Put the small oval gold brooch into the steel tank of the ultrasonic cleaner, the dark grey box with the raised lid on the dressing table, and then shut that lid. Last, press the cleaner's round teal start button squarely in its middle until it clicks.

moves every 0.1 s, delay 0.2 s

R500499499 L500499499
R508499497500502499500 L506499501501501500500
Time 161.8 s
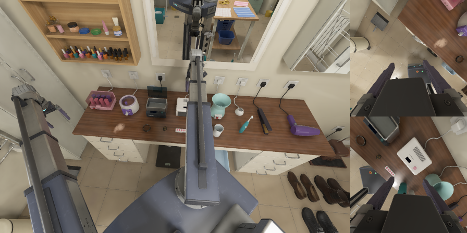C554 R527676438500600500577500564080e526614413 L333676365500600500577500564080e349614345

R521499494501506497500 L516499504503503499497
R536498489502510496500 L529498507505506498500
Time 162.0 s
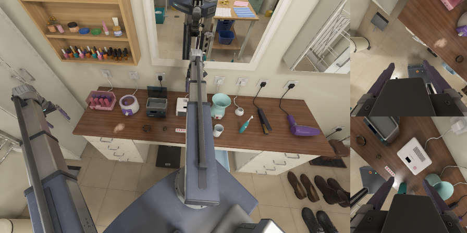C554 R528676438500600500577500564080e526614413 L334676365500600500577500564080e350614345

R548498485502513494500 L538498509507508498500
R554498482503515493500 L543497511508508498500
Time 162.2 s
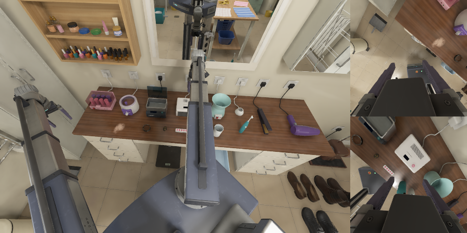C554 R535676436503600501581497558080e530614410 L339676367501600503579497561077e354614345

R555497481503516493500 L543497512508508499497
R555497479504516493500 L543497512508509499500
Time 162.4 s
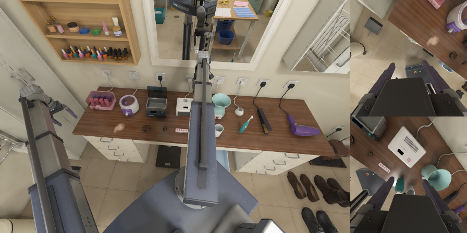C554 R543676434507600502585494552080e533614408 L345676368502600507582494557077e357614344

R554496478504516493500 L544496512509509499500
R553496476504516493500 L543495512509509498500
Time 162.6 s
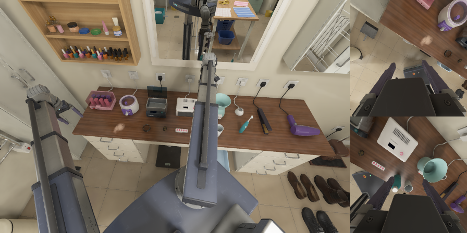C554 R554676430511599503590488542080e540614404 L354676371503599512585491552074e364614343

R553495475505517493500 L544495512509509498497
R553494474506517492500 L544495512509508499500
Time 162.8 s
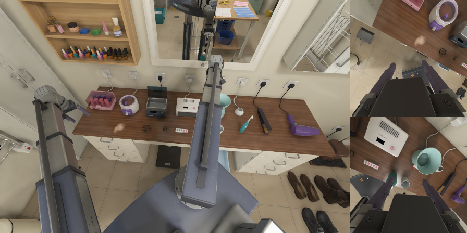C554 R564675426516599504593483532080e547614400 L363675374505598518588487546074e371614341

R552494473506517492500 L543494512509508500500
R550493472506516493500 L543494512509508500500
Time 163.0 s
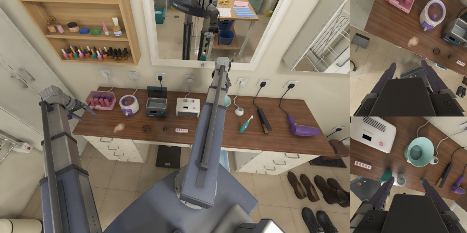C554 R575675421521598506596478519080e553614395 L372674376507597524590483539071e378614340

R549493471507516493500 L542493512508508500497
R548492469508517493500 L543493512509508500500
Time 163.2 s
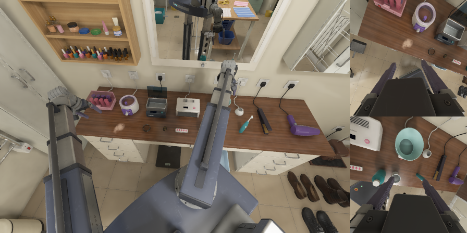C554 R588674414528596507596471504080e561614386 L382673380509595530593481532071e389614338

R546492468508517493500 L543492512509508500500
R545491468508517493500 L543492511509508500500
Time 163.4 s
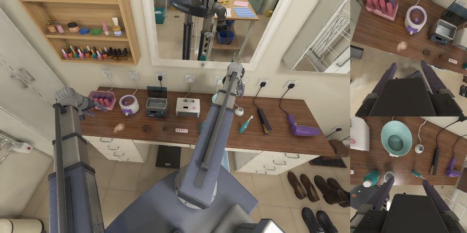C554 R596673410532594508595468495080e564614383 L389672381510594534594480527068e392614338

R543491468509516493500 L542492511509508501496
R541490467510516493500 L543491512509508501500
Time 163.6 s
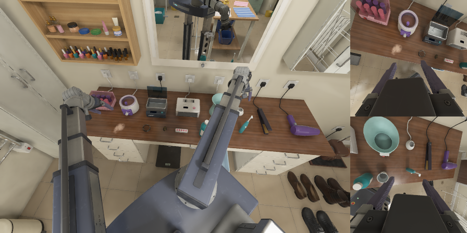C554 R607671402539592510591464479080e571614374 L400670385512591540596479519068e402614337

R538490466510516493500 L542491512509508501500
R537489465510516493500 L542490512510508501500
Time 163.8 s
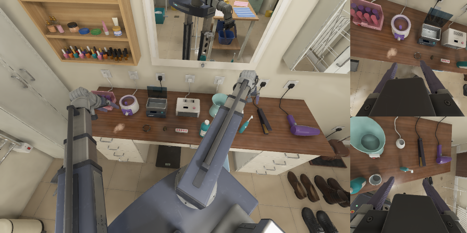C554 R616670396544589512586462466080e575614367 L409669387514588545597479512064e409614336

R535489465511515493500 L542490512510507501497
R533489465511515494500 L542489512509507502500
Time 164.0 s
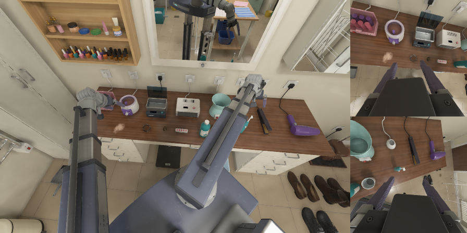C554 R624668389549586512580461454080e578614361 L417667390515586549598479506064e415614335

R531488465511515494500 L542489512509507502500
R530487465512515494500 L541488512509507502500
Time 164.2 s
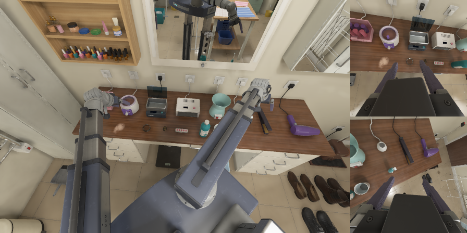C554 R631666382554583514573462443080e581614354 L426665392517583554598481500061e422614334

R527487464513514494500 L541488511510507502497
R525487464513514494500 L541488511510507502500
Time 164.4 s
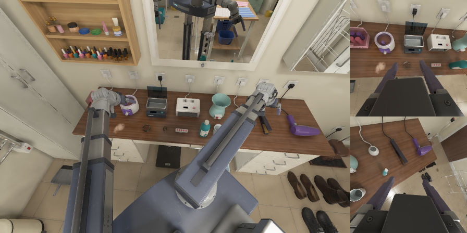C554 R637664375558580515565465433080e583614347 L434663395518579558598482494061e428614334

R523486464513514494500 L541488511510507503500
R522486464513513494500 L541487512510506503500
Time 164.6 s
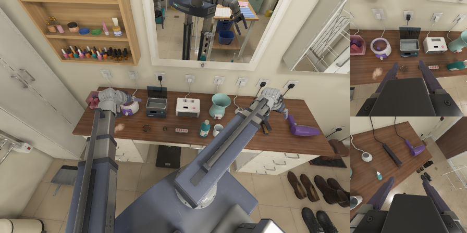C554 R643662368562576516557469424080e585613340 L443661397519576562598485488058e434613334

R520486464514513494500 L541487512510506503497
R518485465514513494500 L541487512510506502500
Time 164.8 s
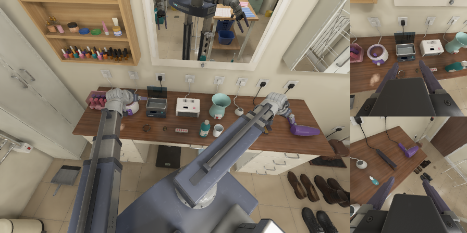C554 R646660362566574517551473418080e586613337 L449659399520573565598488484058e438613334

R516485465514512494500 L541486512510506503500
R513485467514511495500 L538486511509505503500
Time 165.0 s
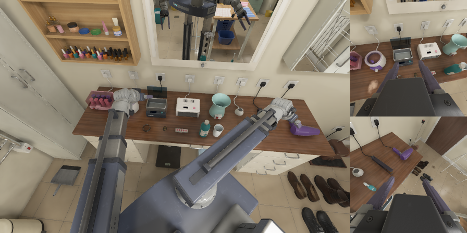C554 R651656354571568518540482410080e586613328 L460656403522568570597492478055e447613334

R510486470513510496500 L534487510508505503500
R507488477510508496500 L526490507506504502500
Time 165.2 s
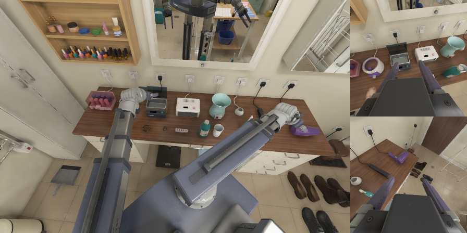C554 R654654348574565519534488407080e587614325 L466654404522565573597495475055e450614334

R504491484507505497500 L518492505504502501497
R502494491504503498500 L510495503503501500497
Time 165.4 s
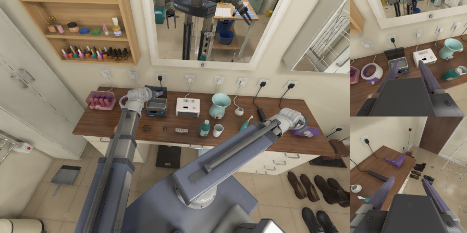C554 R656652343577561519528496404080e586614319 L473652406523561575596498472055e456614334

R500496495 L503497501501501500497
L499498500500501500497
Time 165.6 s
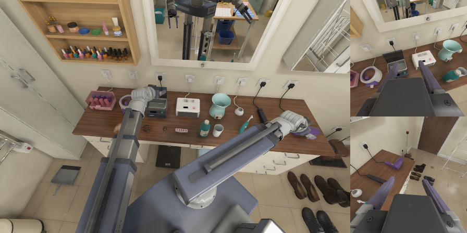C554 R657651340578559520525499403080e586614316 L477651407524560577596500471055e459614334

R498498500 L498499500500500500500
hold
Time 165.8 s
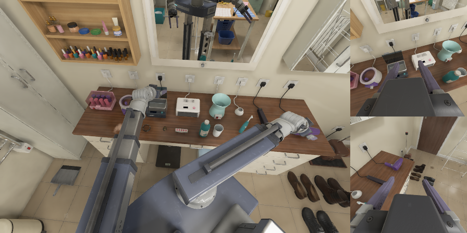C554 R657651339579559519524500403080e586614315 L477651408524559577595500470052e460614334

hold
hold
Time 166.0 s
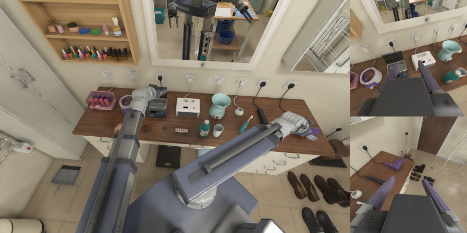C554 R657651339579559519524500403080e586614315 L477651408524559577595500470052e460614334

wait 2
L497499499
R497498499
hold
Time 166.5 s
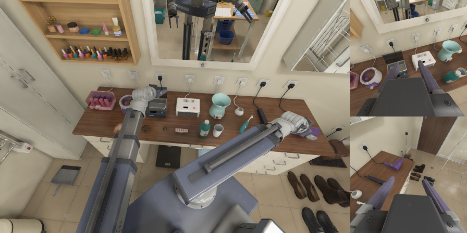C554 R657651339579559519524500403080e586614315 L477651408524559577595500470052e460614334

L498499500
hold
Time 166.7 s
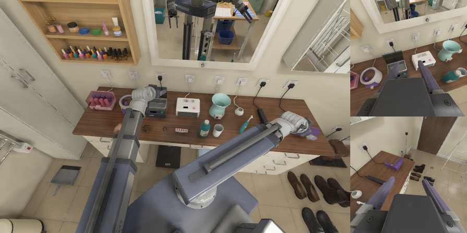C554 R657650339579559519524500403080e585614315 L477651407524559577595500470052e460614334

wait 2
R499500500 L498501499
R499504500e500505500 L498504499e500505500
R498508500e500509500 L499509500e500509500
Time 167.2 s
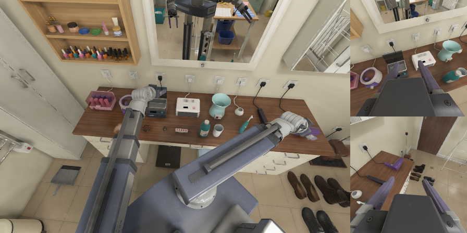C554 R657650339579559519524500403080e585614315 L477651408524559577595500470052e459614334

R498512500e500514499 L499513500e500514500
R498516500e500518499 L499517500e500518500
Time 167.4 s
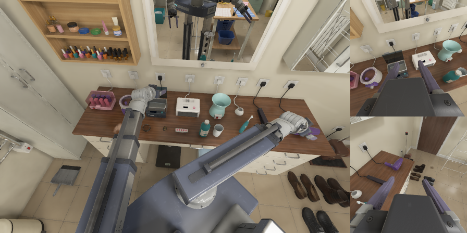C554 R657651339579559519524500403080e585614315 L477651407524559577595500470052e459614334

R499520500e500521499 L498520499e500521500
R499523499e501523500 L499524500e500523501
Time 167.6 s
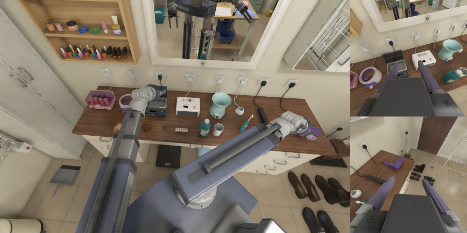C554 R657651339579559519524500403080e585614315 L477651408524559577595500470052e459614334

R499526499e502524500 L499527500e501524502
R498528500e502524500 L499529500e501524503
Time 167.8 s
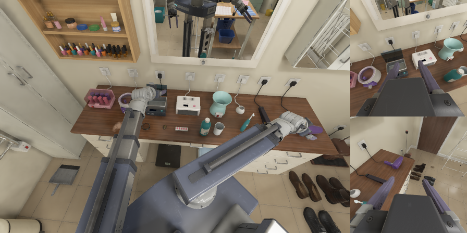C554 R657651340579559519524500403080e585614315 L477651407524559577595500470052e459614334

R498527500e502524500 L498528499e500524501
R499526500e501524500 L498527499e500524501
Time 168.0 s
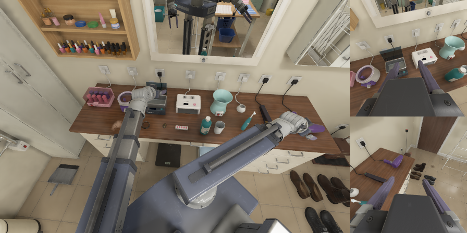C554 R657651339578559519524500403080e586614315 L477651408524560577595500470052e460614335

R499526499e501524500 L498527500e500524501
R499526499e501524500 L499526500e500524501
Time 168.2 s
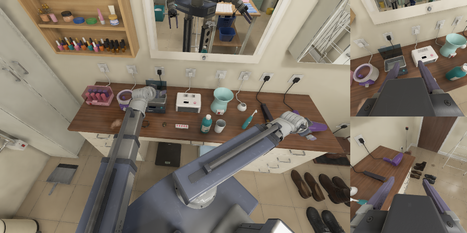C554 R657651339578560519524500403080e586615315 L477651407524560576595500470052e460615335

R498525500e500524499 L499526500e500524500
R498524500e500524500 L499525499e500524500
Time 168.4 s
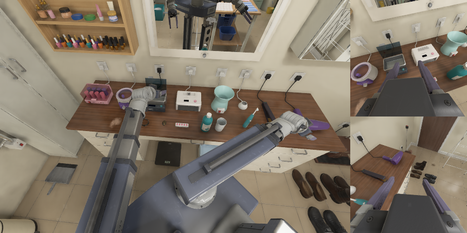C554 R657651339578560519524500403080e586615315 L477652408524561576595500470052e460615335

R499524500e500524500 L499525499e500524500
R499525500e501524500 L499526500e500524500
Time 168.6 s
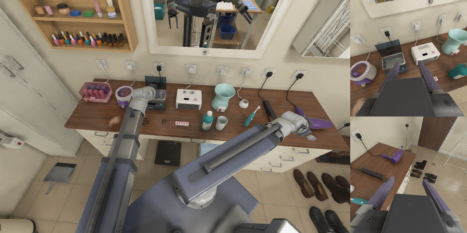C554 R657651339578560519524500403080e586615315 L477652408524561576595500470052e460615335

R499526500e501524500 L499526500e500524501
R498526499e501524499 L498527500e500524501
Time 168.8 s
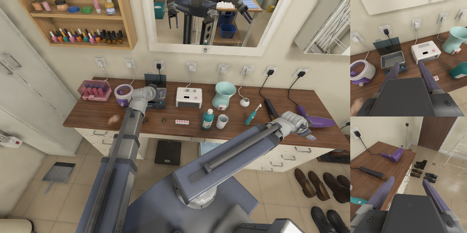C554 R657651339578560519524500403080e586615315 L477651407524560576595500470052e460615335

R499526499e501524499 L498526499e500524500
R499526500e501524500 L498527500e500524501
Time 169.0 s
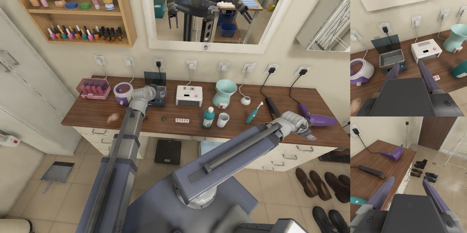C554 R657651339578560519524500403080e586615315 L477651408524560576595500470052e460615335

R499525500e501524500 L499526500e500524501
R498525500e500524500 L499526500e500524501
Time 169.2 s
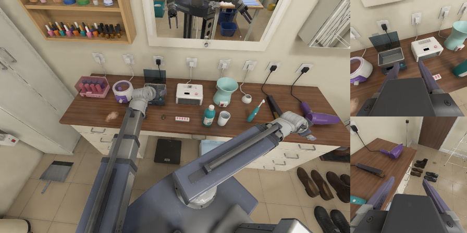C554 R657652339577560519524500403080e586615315 L477652407524561576595500470052e460615335

R498525500e500524499 L499526499e500524500
R499525500e501524500 L499526499e500524500
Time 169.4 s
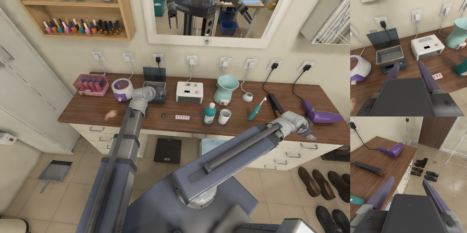C554 R657652339577560519524500403080e586614315 L477652408524561576595500470052e460614335

R499525500e501524499 L499525500e500524500
R499526499501500498500e501524499 L499526500e500524501
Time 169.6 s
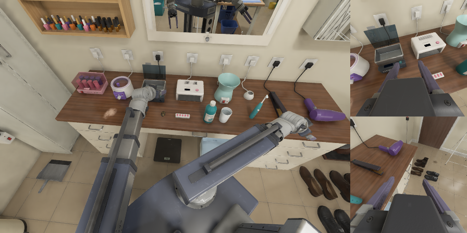C554 R657651339578560519524500403080e586614315 L477652407524561576595500470052e460614335

R499526499e501524499 L499527500e500524501
R499526500e501524500 L499527500e500524501
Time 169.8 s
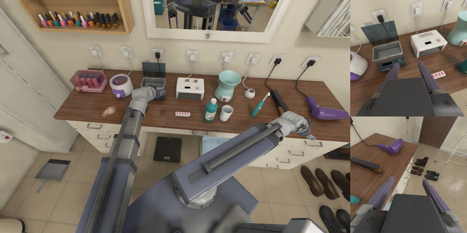C554 R657651340578560519524500403080e586615315 L477651408524560576595500470052e460615335

R499525500e500524500 L499526500e500524500
R499525500e500524500 L499526499e500524500
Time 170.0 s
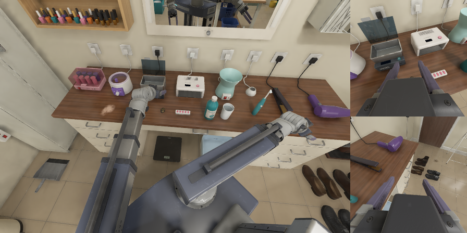C554 R657651339577560519524500403080e586615315 L477652408524561576595500470052e460615335

R499525500e500524500 L499525499e500524500
R499526500e500524500 L499526500e500524500
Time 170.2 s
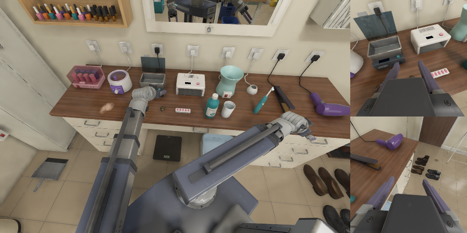C554 R657651339578560519524500403080e586615315 L477652408524561576595500470052e460615335

R498525500e500524500 L499526500e500524501
R498522499e499524499 L498523500e499524499
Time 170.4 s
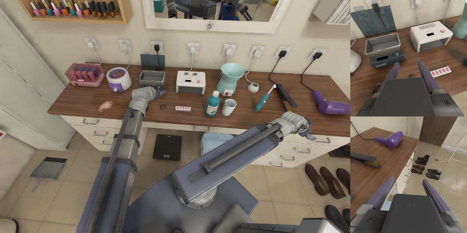C554 R657651340578560519524500403080e586615315 L477651407524560576595500470052e460615335

R499518499e497524499 L498519499e499524497
R499514499e499518499 L499515499e499518498
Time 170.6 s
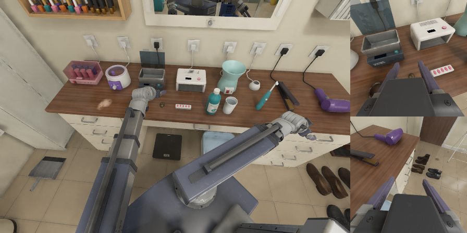C554 R657651340578560519524500403080e586614315 L477651408524560576595500470052e460614335

R499509500e500511500 L499510500e500511499
R499504500e500506500 L499505500e500506500
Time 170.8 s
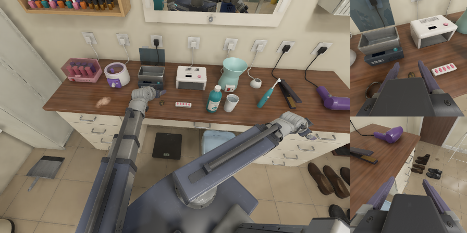C554 R657651339579559519524500403080e585614315 L477651407524559577595500470052e460614334

hold
R499499500
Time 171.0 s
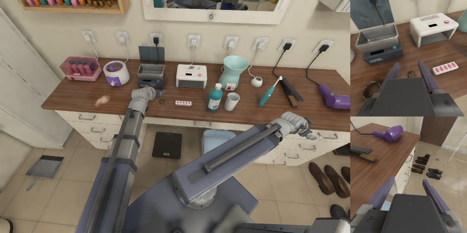C554 R657650339579559520524500403080e585614315 L477651408524559577595500470052e460614334

hold
L499499500
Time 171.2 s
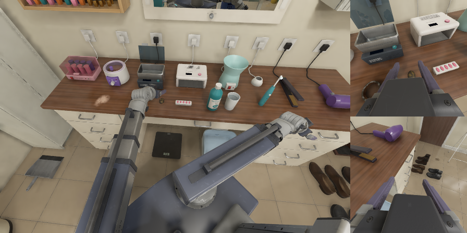C554 R657651339579559520524500403080e585614315 L477651407524559577595500470052e460614334

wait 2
R499502500e500504500 L499503500e500504500
R499510500e500512500 L499511500e500512500
R499519500e500519500 L499520500e500519500
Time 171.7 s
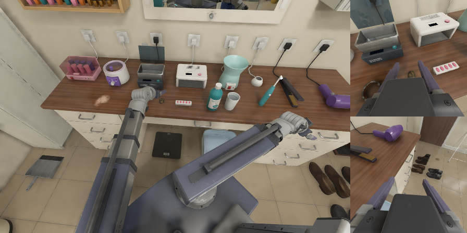C554 R657651339579559520524500403080e586613315 L477651408524559577595500470052e460613334

R499525500e501524500 L499526500e500524501
R499527500e502524500 L499527499e501524501
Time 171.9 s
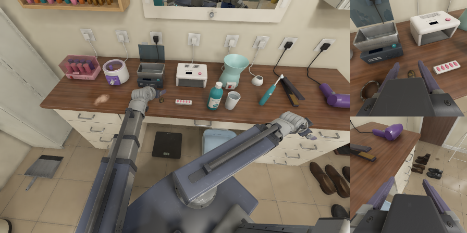C554 R657651340579559520524500403080e586612315 L477651408524559577595500470052e460612334

R499524499e501524500 L499525499e500524500
R499518499e499522499 L499519500e500522499
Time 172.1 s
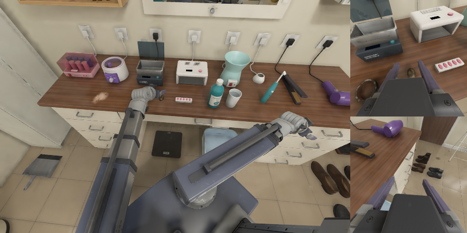C554 R657651340578559520524500403080e586614315 L477651408524560577595500470052e460614335

R499509499e499512499 L499510500e500512499
R499502500
